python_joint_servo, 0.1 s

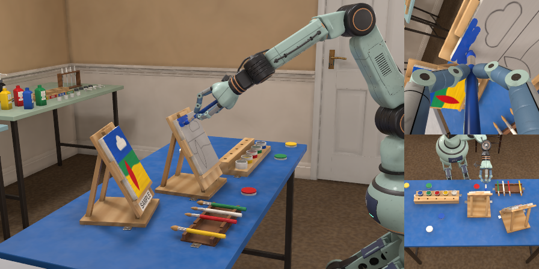R joints -22 13 97 -71 33 -93, 624 115 281, 77 -21 -61, -59 15 -79, 6, tips 0 -11 145, 10 5 145, -9 5 145. Torso joints 177. Base. Camera 427 1634 608, 12 -96 -25, -99 -12 -1
arm.servo_j([-0.376, 0.221, 1.691, -1.231, 0.577, -1.618])
arm.gripper.move(0.006)
arm.move_thumb(0.000, -0.011, 0.145)
arm.move_index(0.010, 0.005, 0.145)
arm.move_middle(-0.009, 0.005, 0.145)
torso.move(0.177)
base.move(0.000, 0.000, 0.000)

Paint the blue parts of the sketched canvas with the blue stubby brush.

arm.servo_j([-0.321, 0.180, 1.749, -1.246, 0.525, -1.621])
arm.gripper.move(0.011)
arm.move_thumb(0.000, 0.008, 0.133)
arm.move_index(-0.014, -0.010, 0.125)
arm.move_middle(0.014, -0.008, 0.128)
